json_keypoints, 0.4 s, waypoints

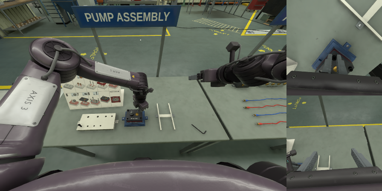R 477 -298 367, 70 6 -71, 8 -100 0, 92. L 474 0 83, 0 0 -100, -84 -54 0, 12. Base. Camera 131 -6 674, 62 -2 -78, -4 -100 0
{"right": {"points": [392.3, -304.9, 451.6, 472.6, -242.4, 366.9, 481.2, -353.9, 366.6]}, "left": {"points": [474.2, -0.8, 203.4, 461.1, -9.1, 83.4, 487.8, 8.1, 83.5]}, "base": [0.0, 0.0, 0.000]}

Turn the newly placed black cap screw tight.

{"right": {"points": [392.4, -304.7, 451.5, 472.6, -242.3, 366.7, 481.2, -353.8, 366.5]}, "left": {"points": [474.5, -0.8, 204.6, 464.9, 2.8, 84.6, 484.3, -3.8, 84.6]}, "base": [-0.1, 0.0, 0.000]}
